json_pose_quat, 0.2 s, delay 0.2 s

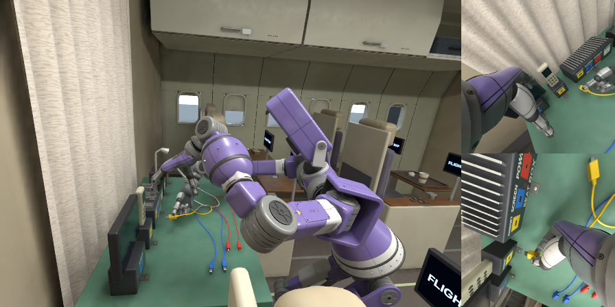R 621 45 67, 15 95 -26, 9 -28 -96, 1, tips 17 35 124, 16 57 126, 6 45 63, -10 44 56. L 575 183 241, 0 0 -100, -100 0 0, 96, tips 15 12 123, 21 -106 124, 4 -106 125, -13 -107 122. Base. Camera 390 838 569, 4 -96 -29, -100 -6 6
{"right": {"position": [0.621, 0.045, 0.067], "rotation": [0.600, -0.795, 0.010, -0.089], "gripper": 0.001, "thumb": [0.017, 0.035, 0.124], "index": [0.016, 0.057, 0.126], "middle": [0.006, 0.045, 0.063], "ring": [-0.010, 0.044, 0.056]}, "left": {"position": [0.575, 0.183, 0.241], "rotation": [0.000, 0.707, -0.707, 0.000], "gripper": 0.096, "thumb": [0.015, 0.012, 0.123], "index": [0.021, -0.106, 0.124], "middle": [0.004, -0.106, 0.125], "ring": [-0.013, -0.107, 0.122]}, "base": [0.000, 0.000, 0.000]}

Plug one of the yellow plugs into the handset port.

{"right": {"position": [0.632, 0.106, 0.058], "rotation": [0.701, -0.709, 0.052, -0.055], "gripper": 0.000, "thumb": [0.018, 0.054, 0.117], "index": [0.020, 0.036, 0.117], "middle": [0.006, 0.044, 0.063], "ring": [-0.010, 0.043, 0.056]}}
